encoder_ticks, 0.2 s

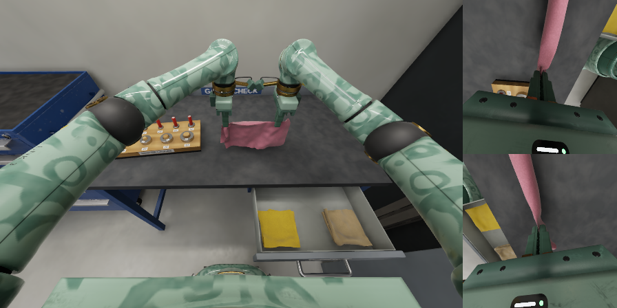R joints 79 21 -57 72 115 -136 2, 586 -168 972, 0 0 -100, 100 1 0, 2. L joints 88 1 -71 53 113 -122 0, 587 21 972, -1 0 -100, -100 1 1, 3. Torso joints 314. Base. Head 0 52. Camera 150 0 1343, 62 0 -79, 0 -100 0
2942,2289,1399,2863,3355,496,2072,2,3049,2058,1235,2651,3335,659,2053,3,314,0,0,2048,2047,2639

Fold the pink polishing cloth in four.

2920,2287,1404,2867,3325,515,2056,0,3031,2061,1233,2658,3312,678,2045,2,314,0,0,2048,2047,2638
